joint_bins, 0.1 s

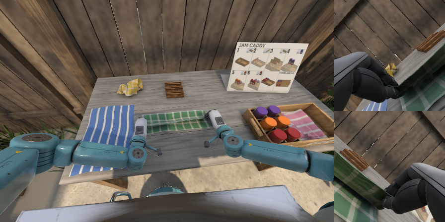R joints 29 56 -73 111 -45 -55 107, 479 -255 850, 59 1 -81, 81 1 59, 0, tips 15 43 123, 22 49 125, 4 44 124. L joints 56 26 -110 106 -30 -90 111, 462 82 850, 60 1 -80, -80 -2 -60, 0, tips 14 -41 124, 21 -52 126, 4 -47 124. Torso joints 347. Base. Camera 129 -6 1394, 60 -5 -80, -8 -100 0

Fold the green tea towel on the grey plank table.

125 126 128 124 120 127 134 1 128 128 128 128 128 128 128 128 128 125 127 127 125 123 127 130 0 128 128 128 128 128 128 128 128 128 128 128 128 128
